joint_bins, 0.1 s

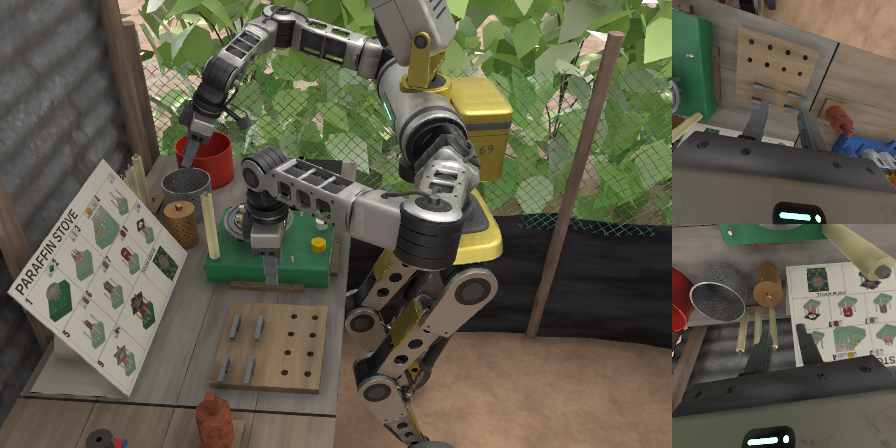R joints 104 28 -97 95 -102 79 -110, 537 -86 245, 43 0 -90, 1 100 0, 34. L joints 127 68 -121 119 -76 87 -142, 367 290 226, 0 -1 -100, 17 99 -1, 40. Torso joints 396. Base. Camera 363 1114 947, -10 -79 -60, -99 13 0

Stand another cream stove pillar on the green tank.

125 136 128 123 127 121 110 79 128 128 128 128 128 128 128 93 128 128 128 128
